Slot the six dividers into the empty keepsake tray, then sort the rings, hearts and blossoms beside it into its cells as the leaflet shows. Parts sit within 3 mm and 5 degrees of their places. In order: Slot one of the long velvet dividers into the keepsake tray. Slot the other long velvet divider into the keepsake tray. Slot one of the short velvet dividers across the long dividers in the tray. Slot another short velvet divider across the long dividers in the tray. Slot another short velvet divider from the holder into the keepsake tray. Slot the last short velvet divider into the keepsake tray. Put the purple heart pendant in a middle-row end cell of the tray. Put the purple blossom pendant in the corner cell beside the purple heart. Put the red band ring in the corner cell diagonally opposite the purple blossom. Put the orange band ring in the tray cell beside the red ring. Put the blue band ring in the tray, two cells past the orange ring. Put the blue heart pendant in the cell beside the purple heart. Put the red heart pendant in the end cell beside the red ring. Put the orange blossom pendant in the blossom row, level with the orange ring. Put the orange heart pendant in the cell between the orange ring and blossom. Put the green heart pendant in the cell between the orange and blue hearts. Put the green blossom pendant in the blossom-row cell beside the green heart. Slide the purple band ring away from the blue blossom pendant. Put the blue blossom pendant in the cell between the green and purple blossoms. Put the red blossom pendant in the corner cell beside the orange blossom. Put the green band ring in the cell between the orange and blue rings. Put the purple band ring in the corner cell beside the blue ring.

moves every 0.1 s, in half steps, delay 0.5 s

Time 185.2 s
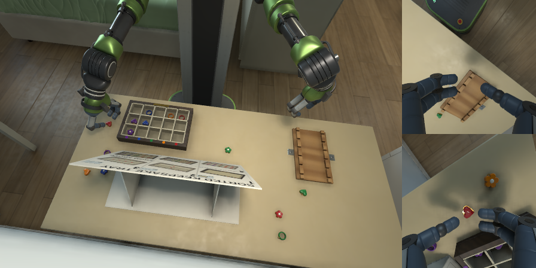C562 R420678357500600500553500585029t500476629i512522630m488522630e456596449 L592656359499600500590501543036t500527630i512474631m488474631e558596436

hold
R498500500 L498500500
hold
hold
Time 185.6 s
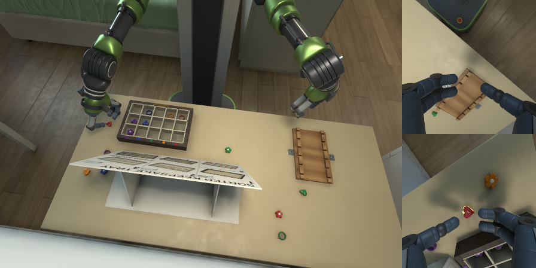C562 R420678357500600500553500585029t500476629i512522630m488522630e456596449 L594656359500600500590500545036t500527630i512474631m488474631e558596435

hold
R499508502500508500500t500504500i500496500m500496500
R498516500500514500500t500505500i500495500m500495500
R498520500500514500500m500495500
R498518500500510500500t500505500i500495500m500495500
R499514502t500505500i500495500m500495500
R499508502t500505500i500495500m500495500
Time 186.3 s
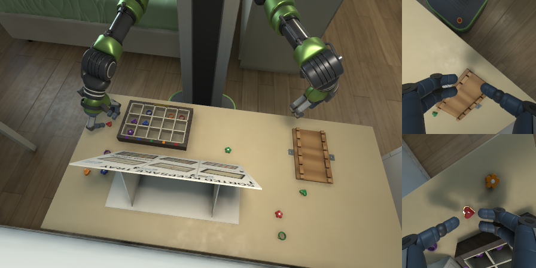C562 R420679357500600500553500585029t500476629i512522630m488522630e456596449 L594656359500600500590500544036t500527630i512474631m488474631e558596435

R500504502t500505500i500495500m500495500
Rt500505500i500495500m500495500
Rt500505500i500495500m500495500
Rt500500501i500499500m500495500
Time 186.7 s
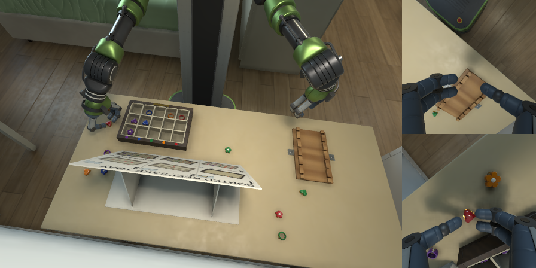C562 R419682357500600500559500581019t500481629i512518630m488517630e456596448 L594656359500600500590500545036t500527630i512474631m488474631e558596435

Rt500501499i500499499m500499499
Rt500504497i500497498m500497498
Rt500504497i500498498m500499498
Rt500504498m500498499
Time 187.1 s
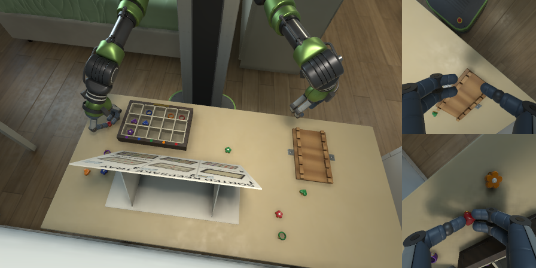C562 R419683357500600500560500580007t500487629i512512631m488512631e455596447 L594656359500600500590500545036t500527630i512474631m488474631e558596435

Ri500497499
hold
Rm500497498
R500498502
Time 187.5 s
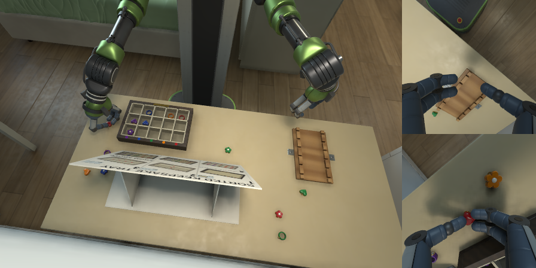C562 R419683357500600500559500580007t500487630i512511631m488511631e455596447 L594656359500600500590500545036t500527630i512474631m488474631e558596435

R500492502
R500482502500502500500
R500462502500510500500
R502446501500524500500
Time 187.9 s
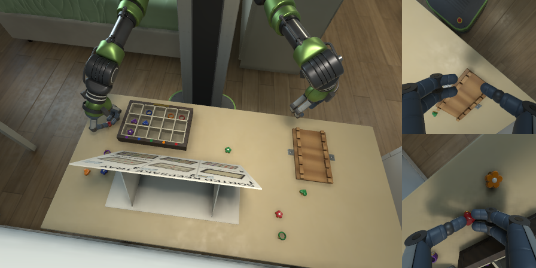C562 R419683357500600500559500580007t500487630i512512631m488511631e455596447 L594656359500600500590500545036t500527630i512474631m488474631e558596435

R504442501500550500500
R507452503500576500500t500504498
R506468501500596500500i500496498
R506480501500604500500
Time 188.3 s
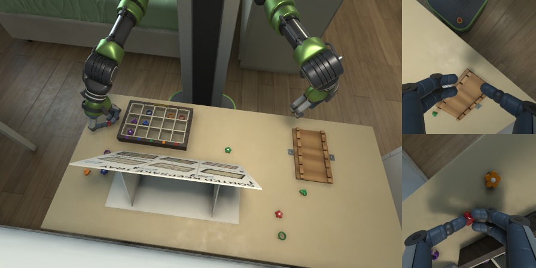C562 R419681357500600500560500580007t500487630i512512631m488511631e455596448 L594656359500600500590500545036t500527630i512474631m488474631e558596435

R506490499502608500500
R508496500502610500500
R508498498502610500500
R508500500502610500500
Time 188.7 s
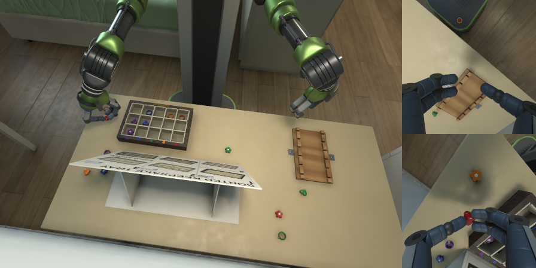C562 R420672357501600500583499556006t500487630i512512631m488511631e455596449 L594656359500600500590500545036t500527630i512474631m488474631e558596435

R508500500502610500500
R509500502502610500500
R509500502495608497500
R507500504487606497500
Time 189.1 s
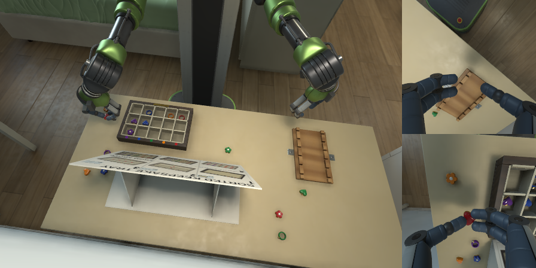C562 R421670357501600499600499493006t500487630i512512631m488511631e452597441 L594656359500600500590500545036t500527630i512474631m488474631e558596435

R507500504477604497500
R507498504470604497500
R509498504472604494500
R509500504477604489500
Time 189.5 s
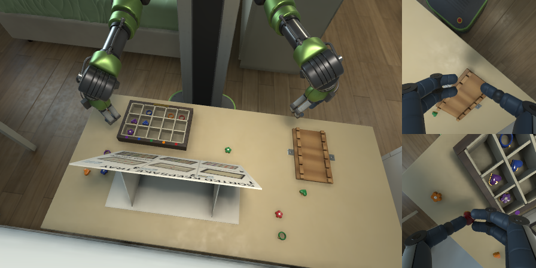C562 R423670357500600498573499432006t500487630i512512631m488511631e450597430 L594656359500600500590500545036t500527630i512474631m488474631e558596435

R507500503484604485500
R507500503492604483500
R506498501502606481500
R506498499511604479500
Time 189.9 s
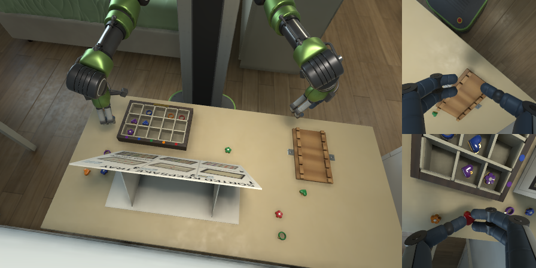C562 R424670357497599484518485403006t500487630i512512631m488511631e450597430 L594656359500600500590500545036t500527630i512474631m488474631e558596435

R506498499522604478500
R506498499526602479500
R506498499521604485500
R506498501510606491500
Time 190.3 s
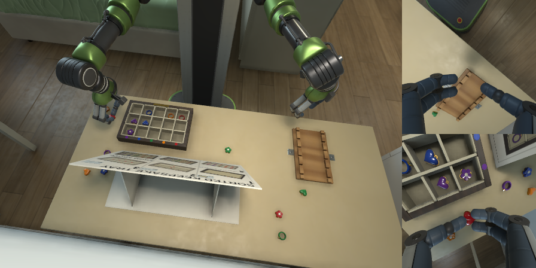C562 R426671357492597479454478414006t500487630i512512631m488511631e451597433 L594656359500600500590500545036t500527630i512474631m488474631e558596435

R509500502503608495500
R509498504500610498500
R509498504500610500500
R509498502498610500500
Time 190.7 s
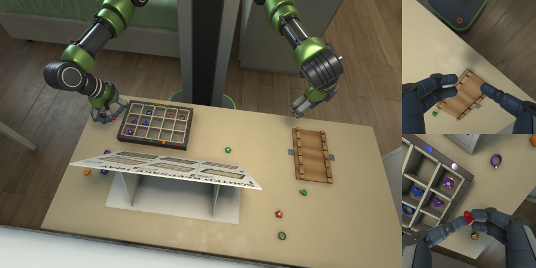C562 R427670356496600496410495458006t500487630i512512631m488511631e448596429 L594656359500600500590500545036t500527630i512474631m488474631e558596435

R509500502498608500500
R509500502499608502500
R509500502499608502500
R515498501499600502500
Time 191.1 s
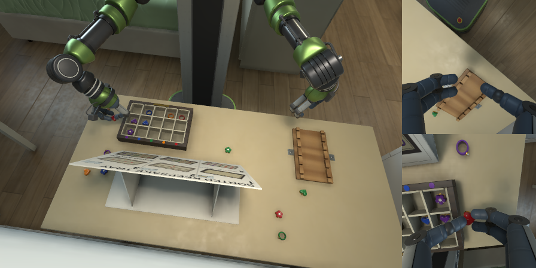C562 R428670356498600501403498523006t500487630i512512631m488511631e450597434 L594656359500600500590500545036t500527630i512474631m488474631e558596435

R531498501498556500500
R547498499498502500500
R549500499500446500500
R541500499500420500500
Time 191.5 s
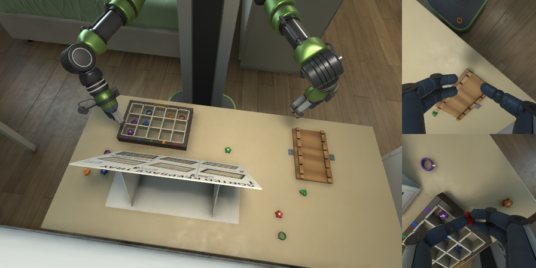C562 R429670356499600503432497573006t500487630i512512631m488511631e455596444 L594656359500600500590500545036t500527630i512474631m488474631e558596435

R524498498498434500500
R512498499498464499500
hold
hold
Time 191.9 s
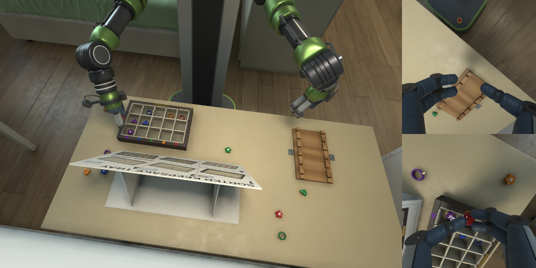C562 R436670356499600503462497592006t500487630i512512631m488511631e457595450 L594656359500600500590500545036t500527630i512474631m488474631e558596435

hold
R511500502502462500500
R523500501500424500500
R531498499500398500500
